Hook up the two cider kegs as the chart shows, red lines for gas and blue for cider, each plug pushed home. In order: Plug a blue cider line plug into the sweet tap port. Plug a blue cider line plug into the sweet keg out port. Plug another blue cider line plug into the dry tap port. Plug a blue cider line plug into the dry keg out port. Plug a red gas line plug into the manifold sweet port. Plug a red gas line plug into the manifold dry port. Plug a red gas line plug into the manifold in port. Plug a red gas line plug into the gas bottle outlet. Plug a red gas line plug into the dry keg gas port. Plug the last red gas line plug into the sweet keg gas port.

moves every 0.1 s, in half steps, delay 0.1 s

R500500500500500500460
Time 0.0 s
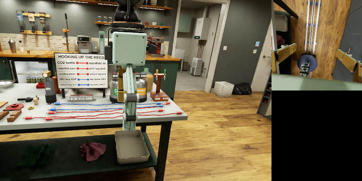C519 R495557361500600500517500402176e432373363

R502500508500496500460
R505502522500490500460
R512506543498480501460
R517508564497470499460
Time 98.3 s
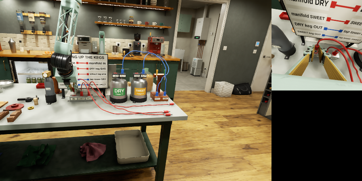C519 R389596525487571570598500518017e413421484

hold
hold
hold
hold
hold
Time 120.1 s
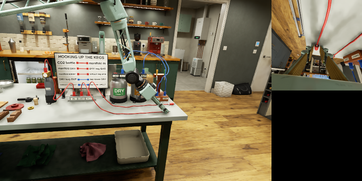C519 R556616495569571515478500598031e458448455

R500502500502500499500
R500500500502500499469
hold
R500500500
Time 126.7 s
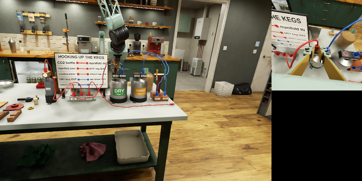C519 R466558539487570571598500518017e431396444

hold
hold
R500508500
R500516500
R500522500
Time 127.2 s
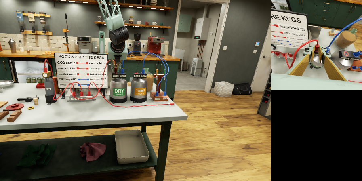C519 R466558539487570571598500518017e431397444

R500522500
R500524500
R500526500
hold
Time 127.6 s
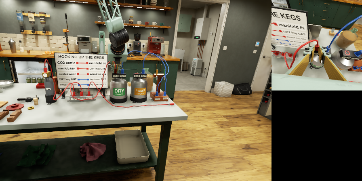C519 R466561539486569571598500518017e433399445

R500518500
hold
hold
R500508500
R499500498497500499513
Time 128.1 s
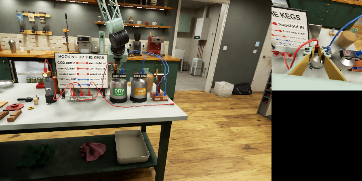C519 R466561539486568572598500518017e433399445

hold
R499498498497500499500
hold
R500498500
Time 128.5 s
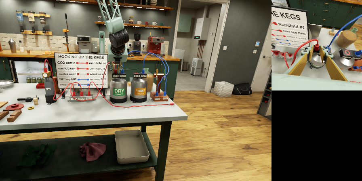C519 R466561539487569571598500518031e432398445

R503488489
R510476476499498498500
R533470464499496487500
R557478462498494476500
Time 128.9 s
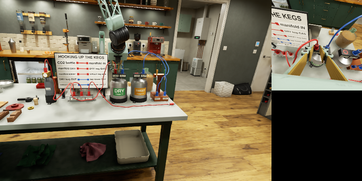C519 R469556535489570571598496520031e432395441

R570494470496490468500
R573508480495488466500
R569516489493488463500
R569518492493488463500
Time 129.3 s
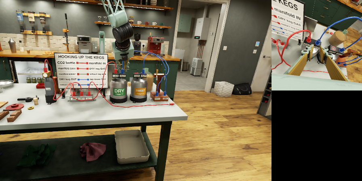C519 R483557530499573568593475528031e433394437

R565518494490486462500
R565522494489486463500
R563522497487486464500
R560522497485486465500
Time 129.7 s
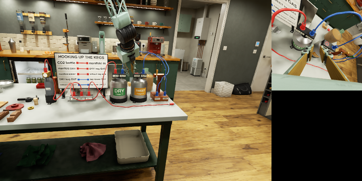C519 R497561528510577564580456541031e436397439

R561520498485486465500
R559520499482486464500
R559522499481484465500
R557522500482484467500
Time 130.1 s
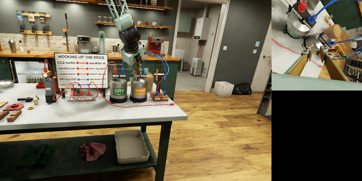C519 R509566528520580557562445556031e437401441

R557522500482484467500
R558522502480482468500
R557524503478482469500
R560522501477482471500
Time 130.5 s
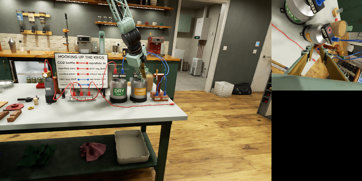C519 R520571527530582549541442571031e439406445

R558522502477482471500
R561522503476482472500
R563524502476482472500
R565522503474482473500
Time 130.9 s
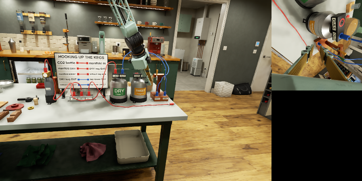C519 R532576527538583541520450584031e442413449

R566526504473482476500
R568526508473482476500
R570526507471482477500
R576526509471482477500
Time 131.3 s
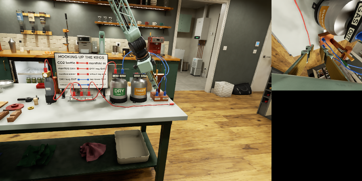C519 R544583526546583531500465594031e445422454

R575534507471482480500
R575540507469482481500
R572550506467480482500
R564558508468482483500
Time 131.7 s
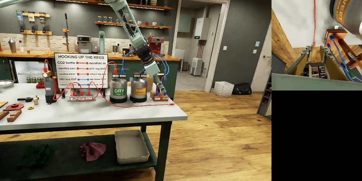C519 R557592526552583520482487598031e449436459

R548558508477486487500
R527548508486492492500
R514528504
hold
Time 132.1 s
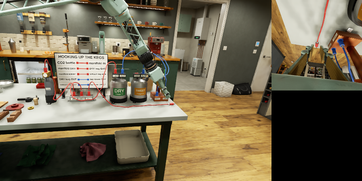C519 R564601527554583514475500597031e452448463

hold
hold
hold
hold
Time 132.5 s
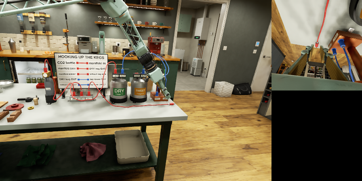C519 R564602527555582514475499597031e452448463

hold
R520532507
R539562513
R546574513
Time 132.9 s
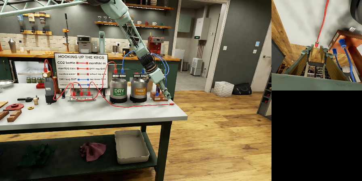C519 R568608528555583514475500597031e455456464

R537550509501500497500
R526526506
R518520504
R513508502
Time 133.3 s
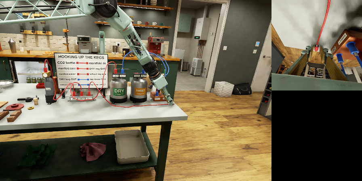C519 R573616530555582514476500597031e457467465

R505500502
hold
R500500500500500500470
hold
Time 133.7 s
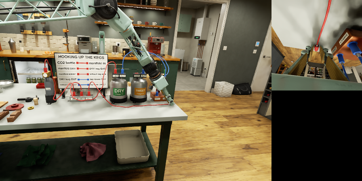C519 R574616530555582514475500597031e458467465

hold
hold
hold
hold
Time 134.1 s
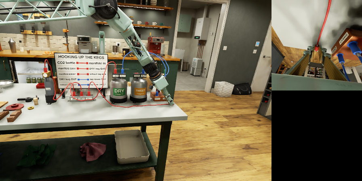C519 R574616530555582514476500597017e458467465

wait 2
R499482498
R497458499500502500500
R487430501506512506500
R476420502511522512500
R465422503514528517500
